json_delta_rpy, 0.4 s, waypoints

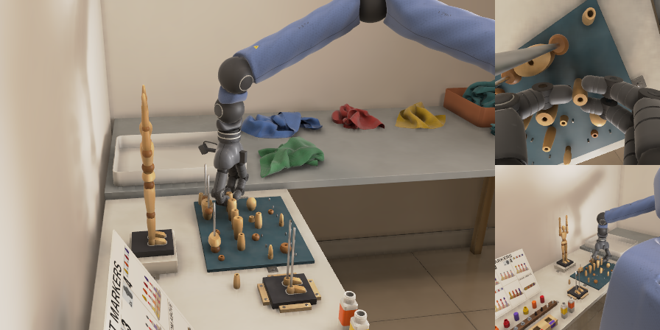R 864 -268 34, 1 0 -100, -15 -99 0, 9, tips 0 -17 158, 15 14 160, -15 14 160. Camera 471 1027 709, 23 -89 -39, -97 -26 2

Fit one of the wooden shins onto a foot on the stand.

{"arm": {"position": {"x": 0.0, "y": -0.5, "z": 6.8}, "grip": 0.00, "thumb": {"thumb_x": 0.0, "thumb_y": 2.2, "thumb_z": -1.0}, "index": {"index_x": 0.0, "index_y": -2.5, "index_z": -0.9}, "middle": {"middle_x": 0.0, "middle_y": -2.8, "middle_z": -0.8}}}
